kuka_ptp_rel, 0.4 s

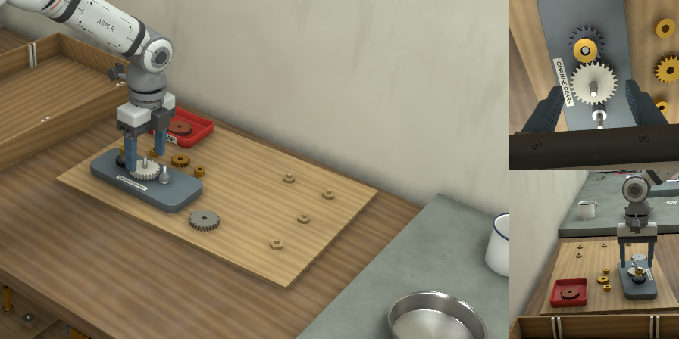R joints 13 31 97 0 52 79, 598 -127 75, 0 1 -100, 100 -5 0, 68. Torso joints 480. Base. Camera -466 -998 948, 72 43 -54, 55 -83 9

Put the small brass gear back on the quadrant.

PTP_REL {A1 -0.25, A2 0.65, A3 -3.89, A4 -0.02, A5 3.23, A6 0.04}
GRIP(50.2)
